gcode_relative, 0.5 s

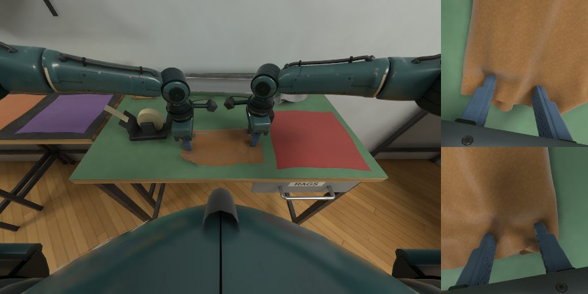R 482 -107 836, 8 0 -100, 100 6 8, 47. L 462 105 836, 9 0 -100, -99 -5 -9, 44. Base. Head 0 50. Camera 106 0 1229, 64 0 -77, 0 -100 0

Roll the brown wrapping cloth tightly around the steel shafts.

T1 G91 G1 X-0.1 Y0.1 Z-1.9 A0.0 B0.0 C0.0 S40.7
T2 G91 G1 X-0.2 Y-0.7 Z-2.3 A0.0 B-0.4 C0.0 S38.1
